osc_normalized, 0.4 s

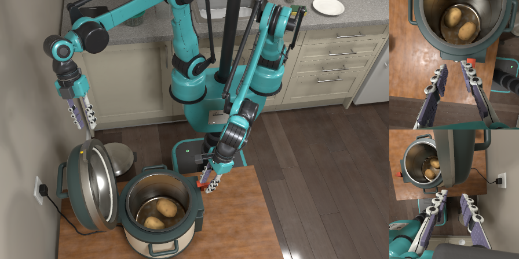R 369 -574 515, 29 11 -95, -29 -94 -19, 31. L 542 -195 322, 6 -26 -96, -96 -29 2, 31. Camera 1132 -383 1399, -61 13 -78, 17 98 4

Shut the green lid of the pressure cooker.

[0.452, -0.349, 0.038, 0.050, -0.101, 0.229, 0.46, -0.157, 0.172, -0.042, -0.066, -0.023, -0.245, 0.46]
